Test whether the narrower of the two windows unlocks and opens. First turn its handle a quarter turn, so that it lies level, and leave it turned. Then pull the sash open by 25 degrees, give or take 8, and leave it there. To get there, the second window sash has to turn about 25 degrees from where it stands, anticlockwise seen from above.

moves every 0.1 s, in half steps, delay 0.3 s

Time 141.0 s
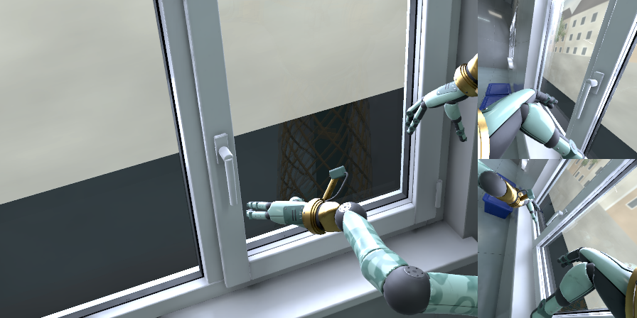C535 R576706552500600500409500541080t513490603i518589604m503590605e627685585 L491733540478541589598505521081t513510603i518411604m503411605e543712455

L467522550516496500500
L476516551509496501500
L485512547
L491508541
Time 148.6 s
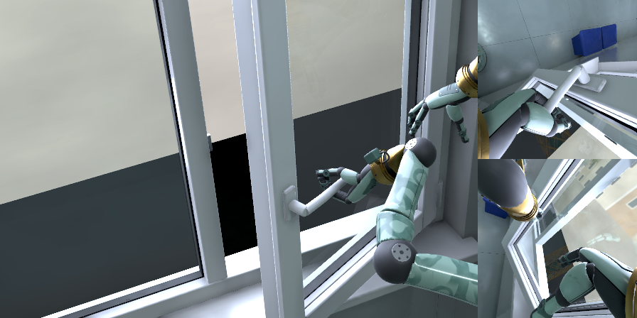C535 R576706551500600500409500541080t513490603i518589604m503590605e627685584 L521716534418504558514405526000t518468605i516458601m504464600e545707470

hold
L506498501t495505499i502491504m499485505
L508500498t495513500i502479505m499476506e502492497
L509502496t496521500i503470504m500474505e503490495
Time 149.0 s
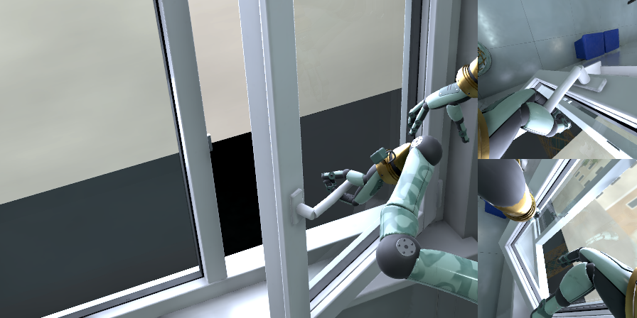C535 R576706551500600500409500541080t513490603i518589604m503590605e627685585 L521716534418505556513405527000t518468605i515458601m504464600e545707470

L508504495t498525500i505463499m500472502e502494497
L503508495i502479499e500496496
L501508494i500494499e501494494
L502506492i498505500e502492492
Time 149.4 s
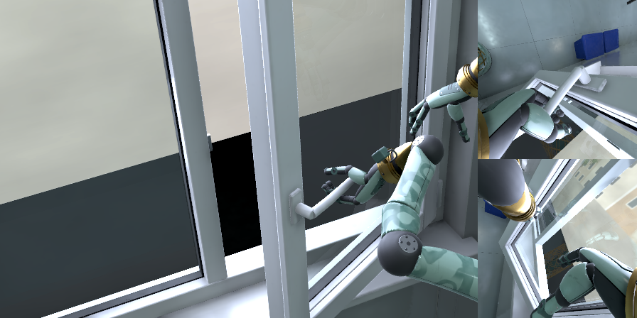C535 R577706552500600500409500541080t513490603i518589604m503590605e627685585 L523715533418505556513405528041t513486605i518429606m503436606e546704469

L506504490e502492492
L510502492e502492492
L512500491e503492495
L513498489e502490492
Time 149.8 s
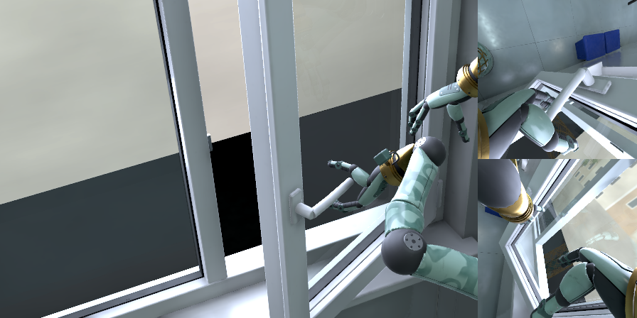C535 R576706552500600500409500541080t513490603i518589604m503590605e627685585 L523717532417506556513405528060t513497605i518423605m503425606e547702468

L517498484e505488489
L524498480e508482484
L531498472e511476478
L537498462e515468472
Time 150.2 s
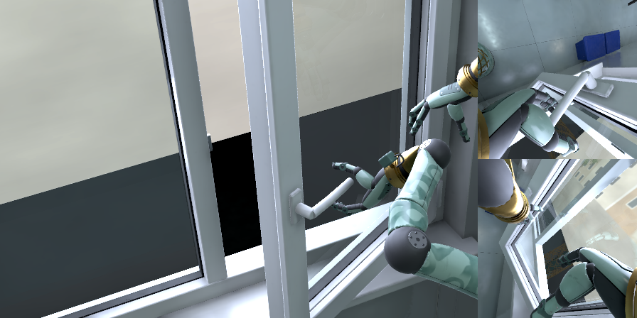C535 R576706552500600500409500541080t513490603i518589604m503590605e627685585 L526717530418506556513405528060t513497605i518424605m503425606e548700466

L541498452500500500500e514474466
L537498447e512482461
L529500445e515482456
L520500451e513488459
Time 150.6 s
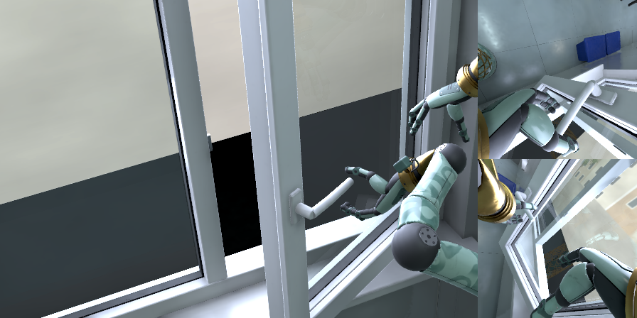C535 R576706552500600500409500541080t513490603i518589604m503590605e627685585 L534716523418505556513405528060t513497605i518424605m503425606e551694460

L512500465
L507500481
hold
hold
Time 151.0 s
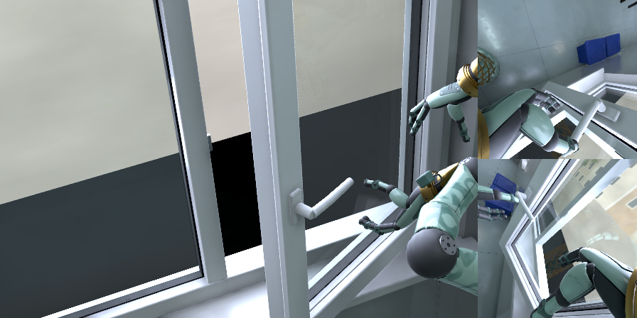C535 R576706551500600500409500541080t513490603i518589604m503590605e627685585 L538716513418505557513405528060t513497605i518424605m503425606e553691451

hold
hold
hold
hold
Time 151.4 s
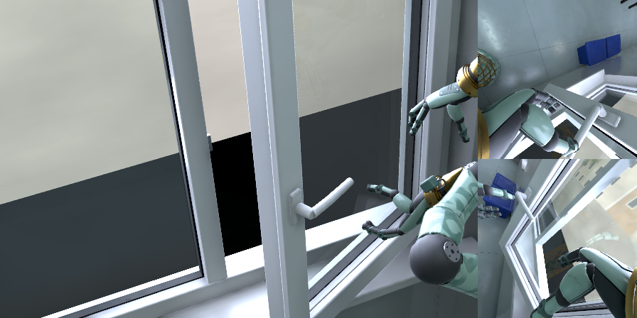C535 R576706552500600500409500541080t513490603i518589604m503590605e627685585 L538716512418506556513405528060t513497605i518424605m503425606e554691450

L504500498
hold
hold
hold
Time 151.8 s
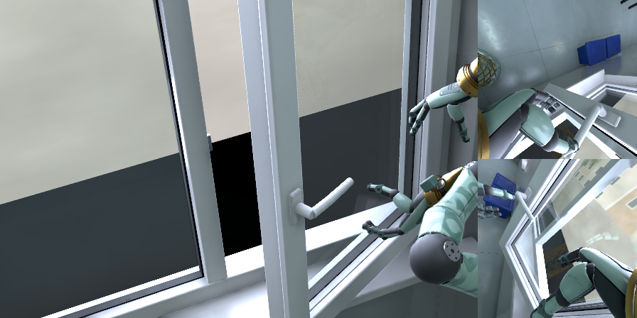C535 R576706552500600500409500541080t513490603i518589604m503590605e627685585 L539716512418506556513405528060t513497605i518424605m503425606e554691451

hold
hold
hold
hold
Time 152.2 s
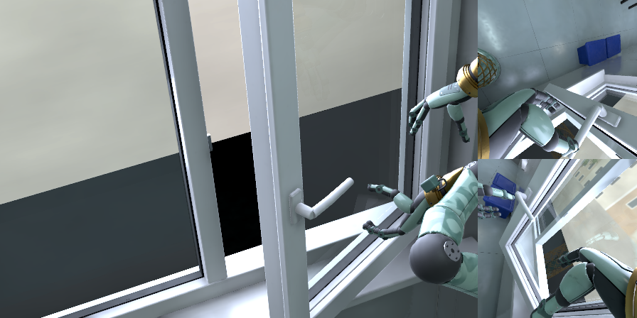C535 R576706552500600500409500541080t513490603i518589604m503590605e627685585 L539716512418506556513405528060t513497605i518424605m503425606e554691451

done
